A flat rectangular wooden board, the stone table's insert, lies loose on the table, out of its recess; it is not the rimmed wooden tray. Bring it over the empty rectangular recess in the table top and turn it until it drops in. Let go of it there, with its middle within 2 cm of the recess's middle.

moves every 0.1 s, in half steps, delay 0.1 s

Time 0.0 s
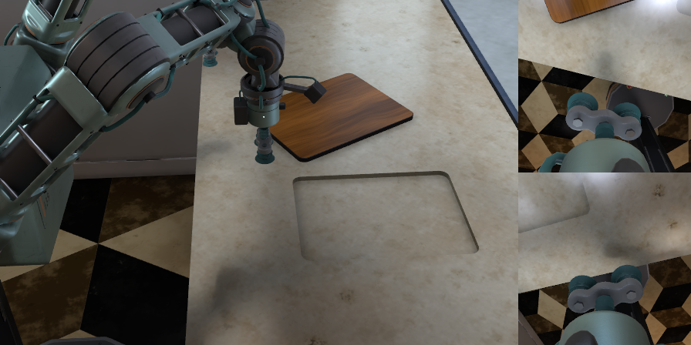C537 R495669490500600499503499400040e454596433 L467681595500600499503499400040e433583542

hold
L509504504500498500500
L524512510500496500500
L543524519500492500500
L563534526500488500500
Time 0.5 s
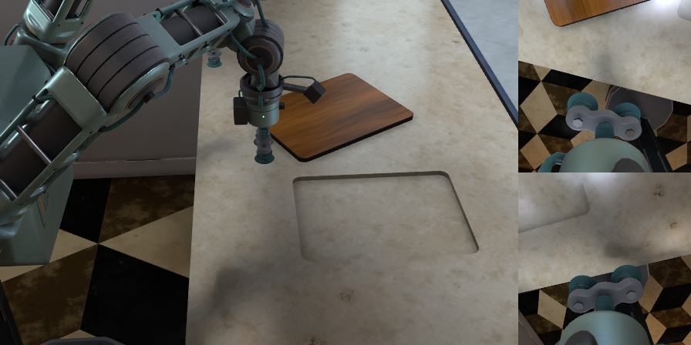C537 R495669490500600499503499400040e454596433 L470683597499600499505499400040e434584544

L577542533500484500500
L585546537500482500500
L587548538501482498500
L589548538501482498500
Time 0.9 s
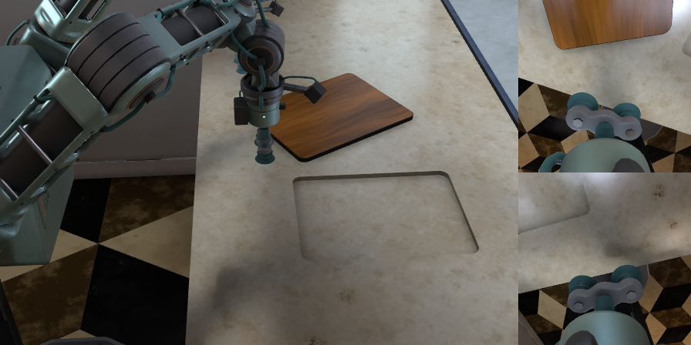C537 R495669490500600499503499400040e454596433 L486692604498600499517499401040e444591555

L589546538501482498500
L589546538501482498500
L589550538501482498500
L587552536501482498500
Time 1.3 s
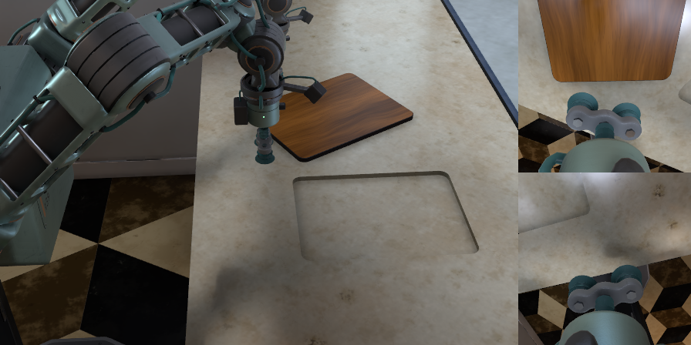C537 R495669490500600499503499400040e454596433 L504702612499600500529500404040e454602568

L584556535499482498500
L580562534501482498500
L572572530501482498500
L563582526501482498500
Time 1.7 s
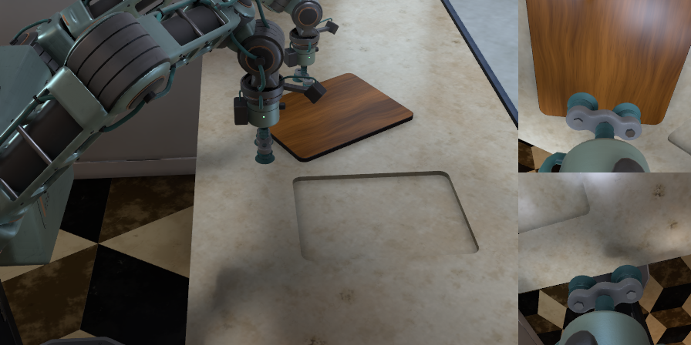C537 R495669490500600499503499400040e454596433 L521714619499600500541500409040e462620580

L549580520499484498500
L530572512501486496500
L514554506501490496500
L506536500501494498500
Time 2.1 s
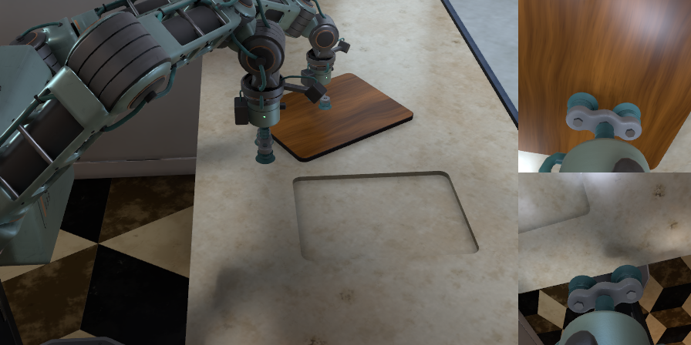C537 R495669490500600499503499400040e454596433 L529730623500600500551500414040e466640588

L502518499
hold
hold
hold
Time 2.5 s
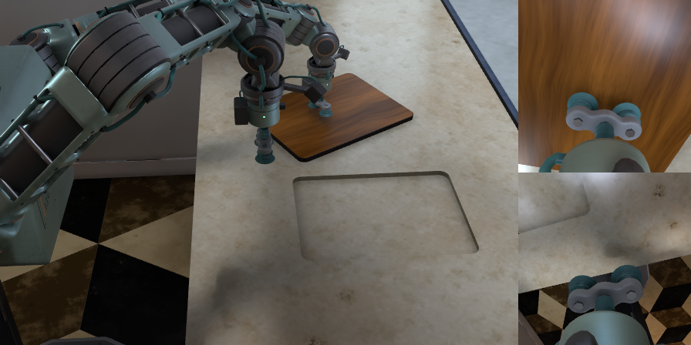C537 R495669490500600499503499400040e454596433 L530733623500600500553500415040e466644588

L500500500500500500460
L500506500
L500510500
L500512500
L500512500
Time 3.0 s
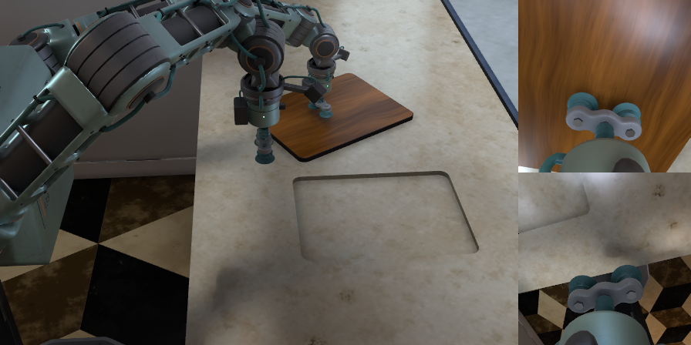C537 R495669490500600499503499400040e454596433 L530735623500600500553500415000e467645589

L500510500
L500510500
L500512500
L500512500
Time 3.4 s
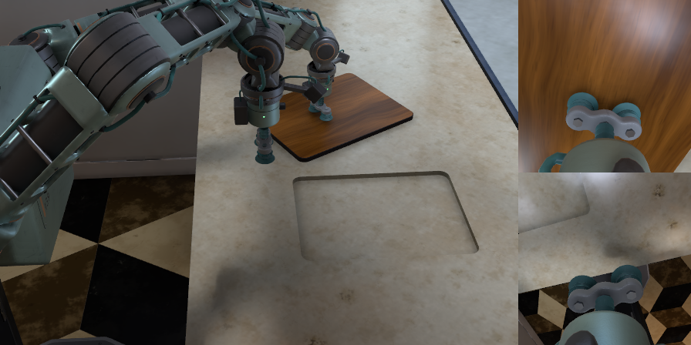C537 R495669490500600499503499400040e454596433 L530737623500600500553500415000e467647589

L500500500
hold
hold
hold
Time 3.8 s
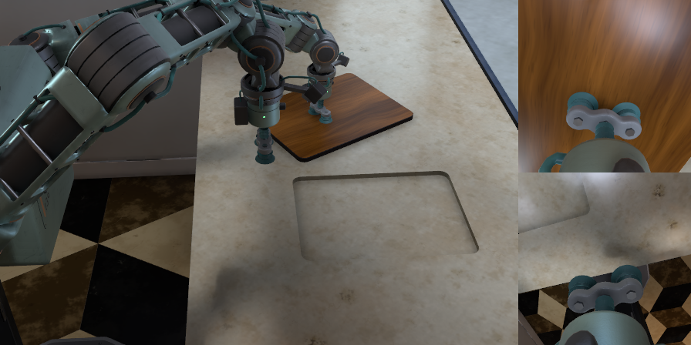C537 R495669490500600499503499400040e454596433 L530738623500600500553500415000e467648589

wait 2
L500492500
L501478496
L503460487500502500500
L506448463499508498500
L512444437501512498500
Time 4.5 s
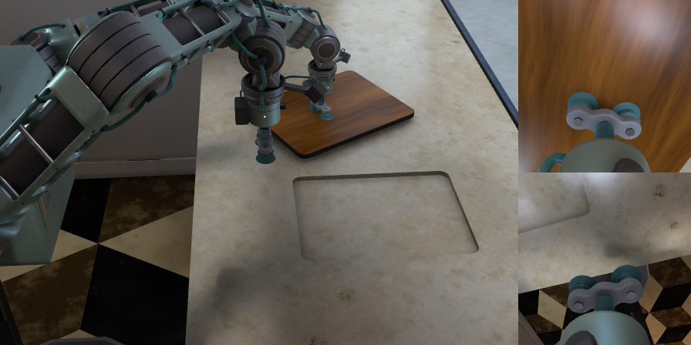C537 R495669490500600499503499400040e454596433 L530734621499600499552500415000e467645588

L517458410502516499500
L520476397502516499500
L522492392500516500500
L520494393500516500500
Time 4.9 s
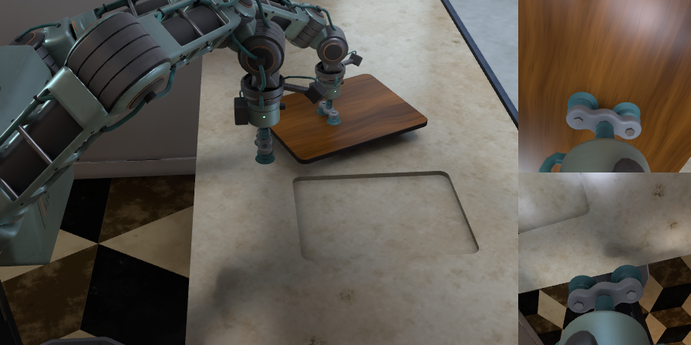C537 R495669490500600499503499400040e454596433 L534728603500600500542500409000e469636577

L520494391499518498500
L520494391501518498500
L520494391501516498500
L520494393500516500500
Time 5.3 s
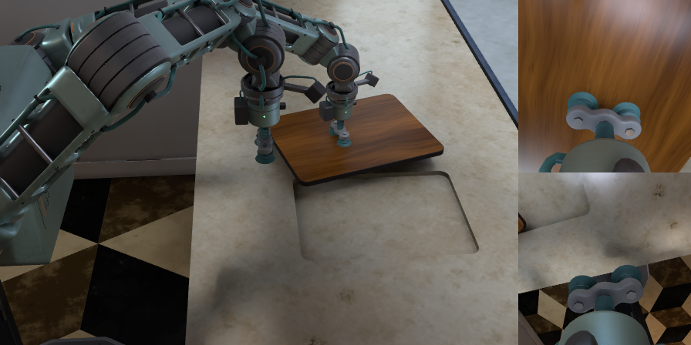C537 R495669490500600499503499400040e454596434 L538728580500600500531500405000e471634564

L520494393499516498500
L522494392499518498500
L520494391501518498500
L520496391501516498500
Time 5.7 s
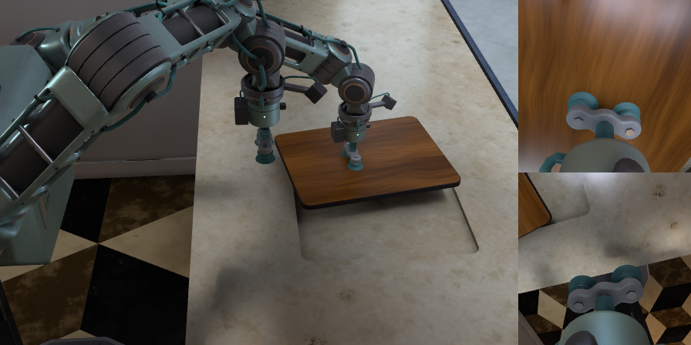C537 R495669490500600499503499400040e454596433 L543728558499600500519500402000e472635553

L520500391499516498500
L520508397499516498500
L515522419499514498500
L512530445499512498500
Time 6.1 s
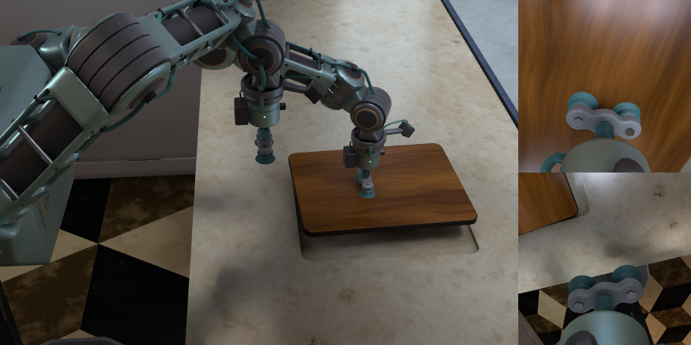C537 R495669490500600499503499400040e454596433 L547729536499600500508500400000e473642542

L507528471
L503520489
L499508498
hold
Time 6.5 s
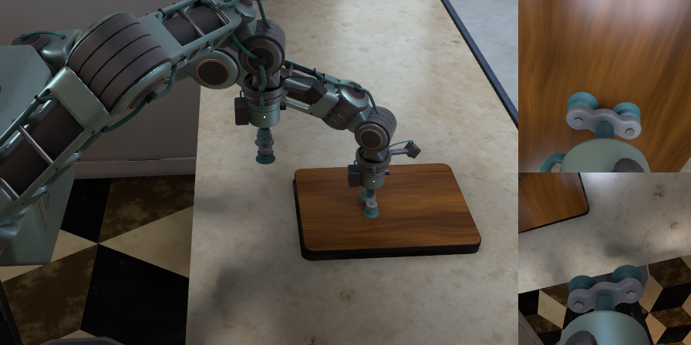C537 R495669490500600499503499400040e454596433 L548736531499600500504500400000e474650540

hold
L500494500501502498500
hold
L498496499
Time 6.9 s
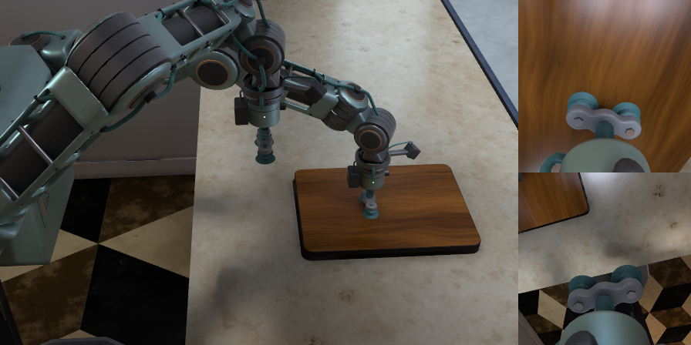C537 R495669490500600499503499400040e454596433 L548736531500600500503500400000e474650539

L495500497
L495502497499500498500
L496506499
L498506501
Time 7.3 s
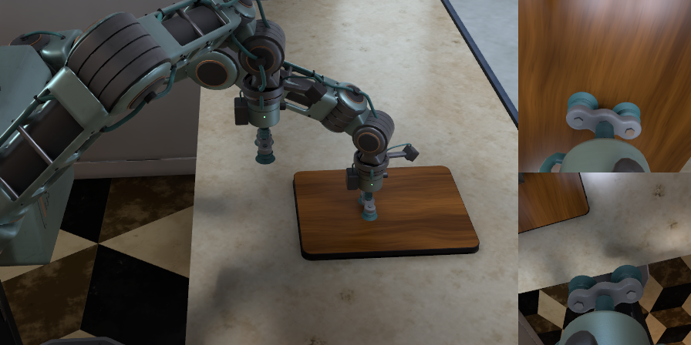C537 R495669490500600499503499400040e454596433 L548737530500600500503500400000e474650539

L500506500
L502506499
L500506500
L498508501
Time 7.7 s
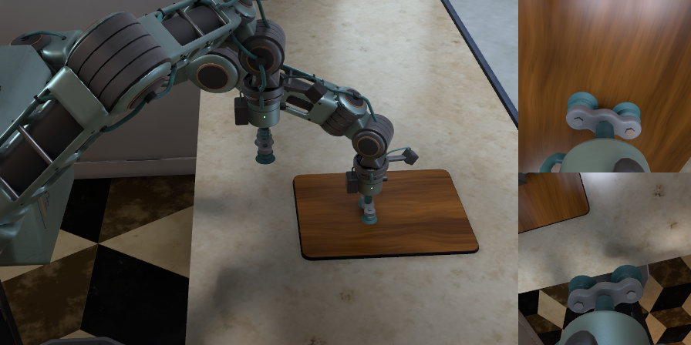C537 R495669490500600499503499400040e454596433 L548740530500600500503500400000e474652539

L500506500
L500506500
L500506500
L500512500
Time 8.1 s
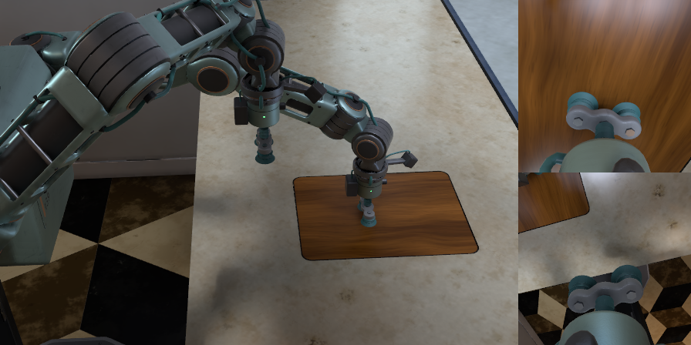C537 R495669490500600499503499400040e454596433 L547741530500600500503500400000e475654539

L500496500
hold
hold
hold
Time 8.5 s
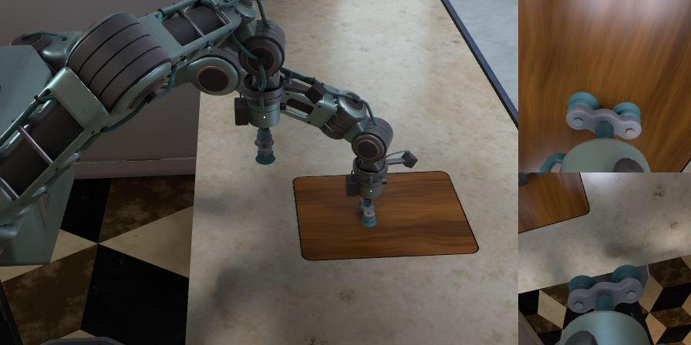C537 R495669490500600499503499400040e454596433 L548741530500600500503500400000e474653539

hold
hold
L500500500500500500530
hold
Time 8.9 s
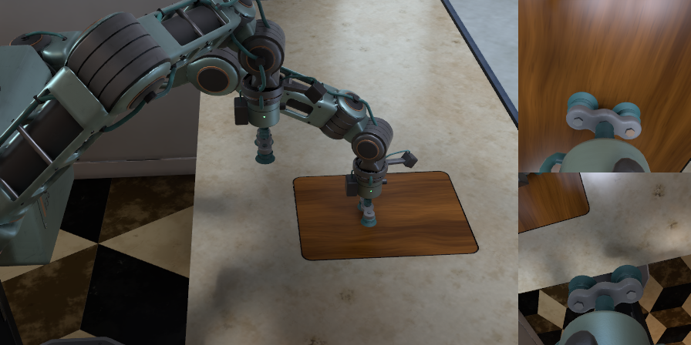C537 R495669490500600499503499400040e454596433 L547741530500600500503500400000e474653539

hold
hold
L499498498
L498482499
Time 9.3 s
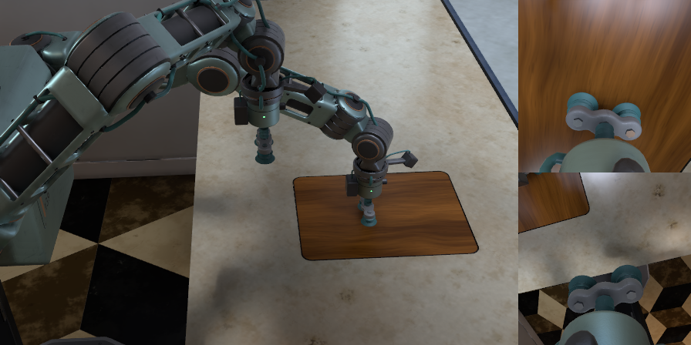C537 R495669490500600499503499400040e454596433 L548741530500600500503500400040e475654539

L498462501
L493436504
L484418509
L468408519
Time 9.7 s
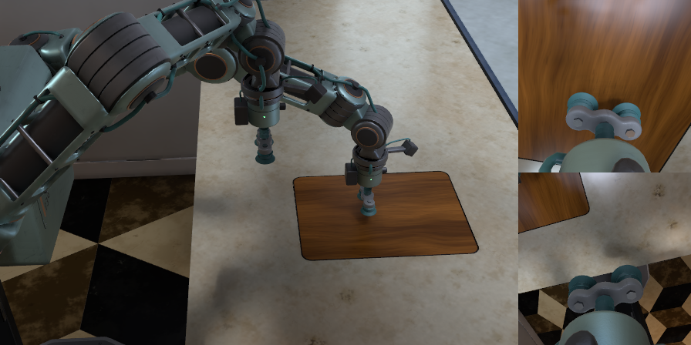C537 R495669490500600499503499400040e454596433 L547732531500600500503500400040e474647539

L454412529
L453426532
L458444528
L470466521
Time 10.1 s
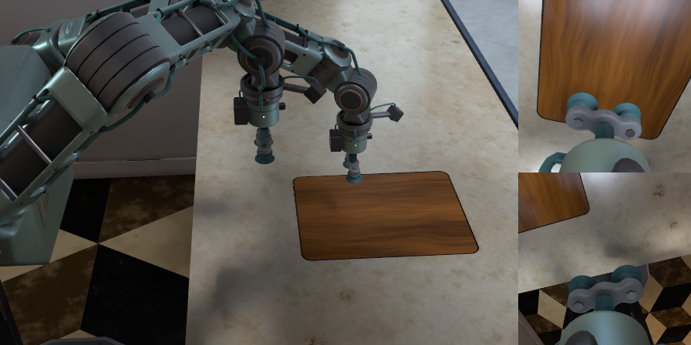C537 R495669490500600499503499400040e454596433 L538715536501600499503499400040e468625538

L483480513
L491490506
L497496503
hold
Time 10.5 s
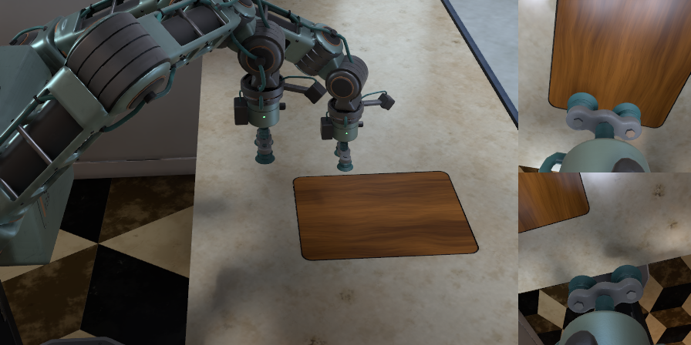C537 R495669490500600499503499400040e454596433 L535711538500600499503499400040e465618538

hold
hold
hold
hold
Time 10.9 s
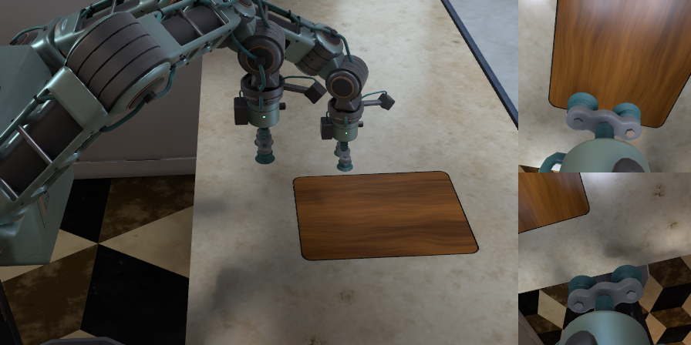C537 R495669490500600499503499400040e454596433 L535711538500600500503500400040e465618538

hold
hold
hold
hold
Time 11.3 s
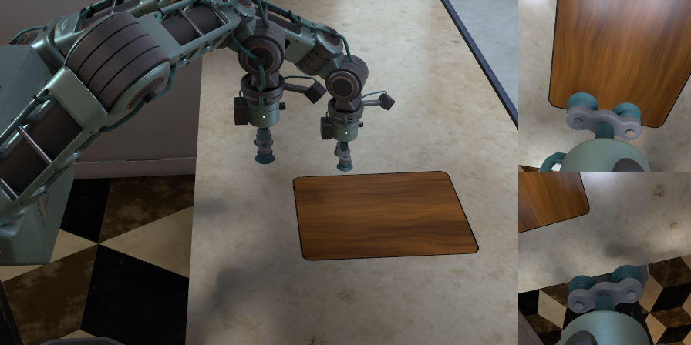C537 R495669490500600499503499400040e454596433 L535711538500600500503500400040e465618538

done
